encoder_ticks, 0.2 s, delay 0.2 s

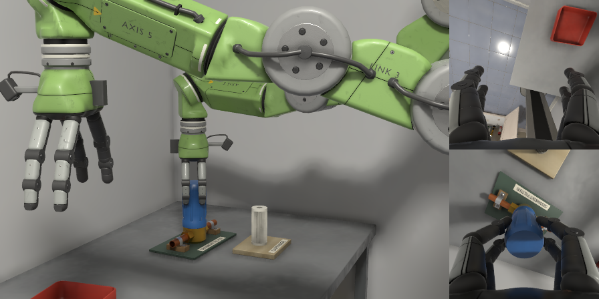R joints 26 37 32 26 142 116 12, 606 -445 976, 0 1 -100, -23 97 1, 37, tips 19 -26 146, 18 27 146, -18 26 146, -18 -26 146. L joints -2 27 71 15 120 147 -148, 619 179 1144, 0 0 -100, 0 -100 0, 126, tips 18 74 147, 18 -74 147, -18 -74 147, -18 74 147. Torso joints 819. Base. Camera 297 887 1318, 17 -97 -17, -98 -17 0
2338,2465,2412,2343,3661,3368,2188,37,19,-26,146,18,27,146,-18,26,146,-18,-26,146,2027,2360,2851,2213,3418,3724,367,126,18,74,147,18,-74,147,-18,-74,147,-18,74,147,819,0,0,2048

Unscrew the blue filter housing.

2337,2458,2470,2265,3676,3333,1591,23,18,-4,137,18,-6,132,-18,-5,132,-18,5,133,2027,2359,2853,2213,3417,3725,366,126,18,74,147,18,-74,147,-18,-74,147,-18,74,147,819,0,0,2048
